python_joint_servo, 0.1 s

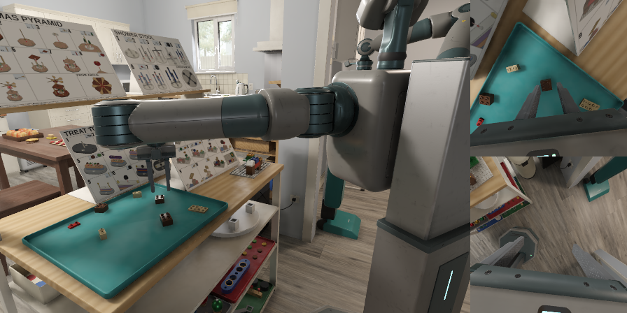R joints -15 130 21 118 126 -74 35, 460 -388 305, 0 0 -100, 0 -100 0, 128. L joints 87 80 -93 105 88 -83 13, 499 543 62, 0 0 -100, -21 -98 0, 44. Torso joints 674. Base. Camera -431 671 458, 87 -40 -30, -42 -91 -1
right.servo_j([-0.263, 2.274, 0.367, 2.054, 2.196, -1.295, 0.619])
right.gripper.move(0.128)
left.servo_j([1.510, 1.390, -1.628, 1.824, 1.530, -1.456, 0.227])
left.gripper.move(0.044)
torso.move(0.674)
base.move(0.000, 0.000, 0.000)

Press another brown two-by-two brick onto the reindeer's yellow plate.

left.servo_j([1.491, 1.399, -1.636, 1.806, 1.524, -1.430, 0.210])
